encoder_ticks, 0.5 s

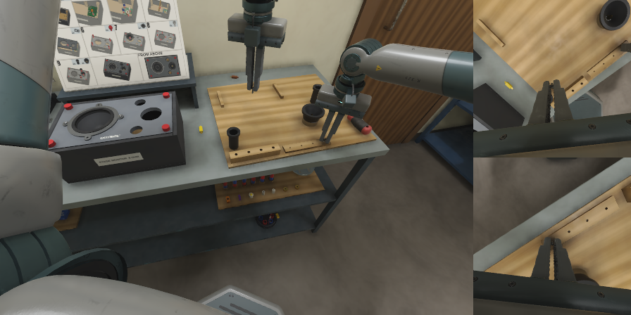R joints 96 18 -104 78 -82 80 -113, 690 -77 835, 0 0 -100, 15 99 0, 8. L joints 128 23 -131 88 127 -71 46, 655 169 994, 0 0 -100, 0 -100 0, 7. Torso joints 600. Base. Camera 129 27 1321, 60 22 -77, 34 -94 0
3142,2255,868,2939,1116,2956,764,8,3499,2309,556,3046,3495,1240,2567,7,600,0,0,2048

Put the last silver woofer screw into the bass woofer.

3199,2280,900,2974,1151,3013,657,0,3475,2292,602,3037,3475,1221,2866,0,601,0,0,2048
